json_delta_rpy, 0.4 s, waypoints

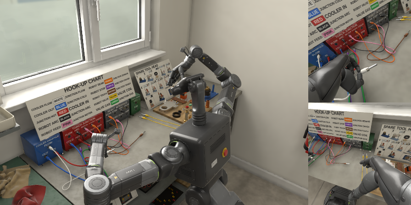R 395 -281 332, -27 55 -79, 94 -3 -34, 96, tips 15 -12 123, 21 106 124, 4 106 125, -13 107 122, -28 104 102. L 455 255 72, -6 -26 -96, -97 23 0, 0, tips 18 -38 106, 19 -53 108, 6 -45 62, -10 -42 56, -22 -42 51. Base. Camera -432 937 974, 56 -68 -47, -77 -64 2

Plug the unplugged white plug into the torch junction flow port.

{"right": {"thumb": {"thumb_x": 0.0, "thumb_y": 0.1, "thumb_z": 0.0}}, "left": {"position": {"x": 42.7, "y": 14.9, "z": 36.2}, "rotation": {"roll": -6.1, "pitch": 1.2, "yaw": 29.3}, "thumb": {"thumb_x": 4.4, "thumb_y": -24.5, "thumb_z": -18.2}, "index": {"index_x": 6.0, "index_y": 23.9, "index_z": -20.7}, "middle": {"middle_x": 0.0, "middle_y": 0.5, "middle_z": 0.3}, "ring": {"ring_x": 0.3, "ring_y": 0.1, "ring_z": 0.0}, "little": {"little_x": 0.6, "little_y": 0.7, "little_z": 0.2}}, "base": {"forward": 0.1, "left": 0.0, "turn_left": 0.0}}
